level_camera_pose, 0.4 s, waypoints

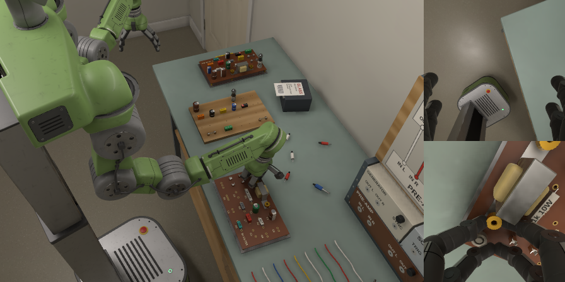R 132 1077 716, -12 99 11, -64 0 -77, 12, tips 19 -14 146, 18 14 146, -18 6 145, -18 -6 146. L -302 934 1271, 0 100 0, 100 0 -1, 126, tips 18 74 147, 18 -74 147, -18 -74 147, -18 74 147. Base. Camera 1124, -1 77 63, 100 1 0
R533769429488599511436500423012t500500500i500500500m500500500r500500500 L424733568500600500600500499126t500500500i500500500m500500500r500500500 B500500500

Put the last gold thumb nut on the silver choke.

R533769429488599511432500427000t500501500i500500501m500499500r500501500 L425733568
